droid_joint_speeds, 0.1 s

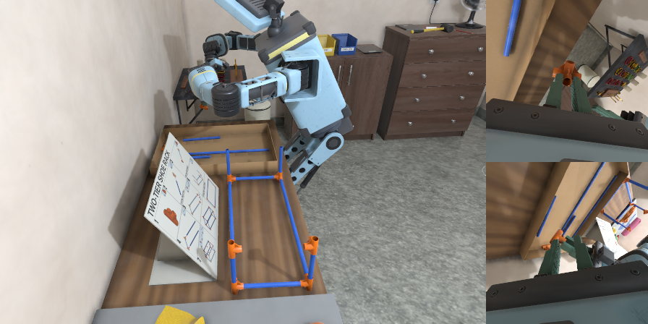R joints 114 48 -81 123 -76 52 26, 421 -44 231, 0 71 -70, -70 50 50, 23. L joints 117 40 -89 113 -81 58 -91, 462 38 185, 1 -57 -82, 32 -78 54, 16. Torso joints 389. Base. Camera 306 1465 770, -1 -83 -55, -100 4 -3

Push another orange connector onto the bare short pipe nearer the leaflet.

[0.00, 0.00, 0.00, -0.01, 0.01, 0.00, -0.01, 0.79, -0.23, 0.26, 0.29, 0.45, 0.09, -0.36, -0.84, 1.00, 0.000, 0.000, 0.000, 0.00]
